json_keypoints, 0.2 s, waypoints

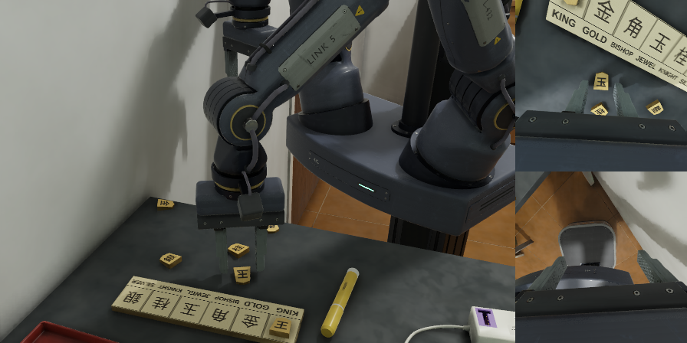R 299 -136 151, 0 0 -100, 0 -100 0, 110. L 517 130 24, 0 0 -100, 84 -54 0, 39. Camera 834 583 469, -53 -70 -48, -79 61 -1
{"right": {"points": [299.7, -135.7, 271.3, 299.5, -70.8, 151.3, 299.5, -200.8, 151.3]}, "left": {"points": [517.4, 129.4, 143.9, 542.3, 114.1, 23.8, 492.6, 145.7, 24.0]}}

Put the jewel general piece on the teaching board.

{"right": {"points": [299.7, -135.6, 271.3, 299.6, -70.7, 151.3, 299.6, -200.7, 151.4]}, "left": {"points": [517.9, 130.8, 134.2, 538.7, 118.0, 14.2, 497.6, 144.2, 14.2]}}
